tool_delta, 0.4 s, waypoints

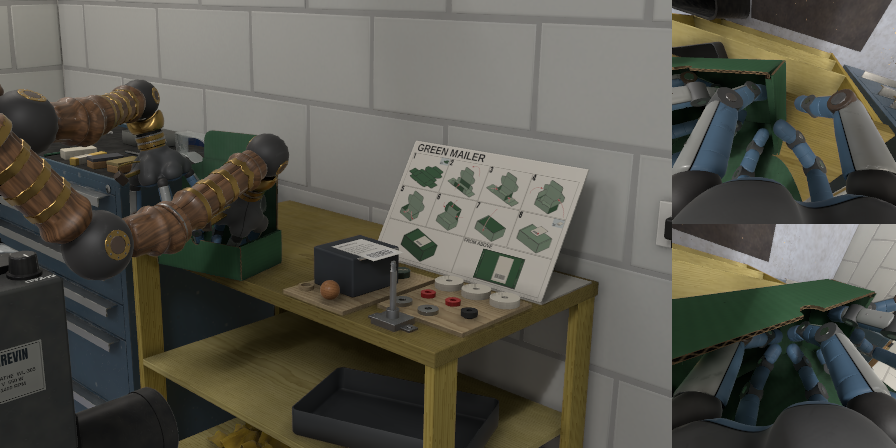R -250 547 1774, -42 79 44, -14 -54 83, 16, tips 0 -17 176, 20 0 178, 0 19 179, -19 0 179. L -342 517 1824, 23 97 -4, -95 21 -23, 65, tips 0 34 179, 48 6 185, 0 -50 183, 6 0 151. Base. Camera 573, 0 27 96, 100 0 0

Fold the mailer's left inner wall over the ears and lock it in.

R495486515502500502539t500460513i500500500m500500500r483489507 L498501501499500500497t500500500i485504497m502504500r486499513
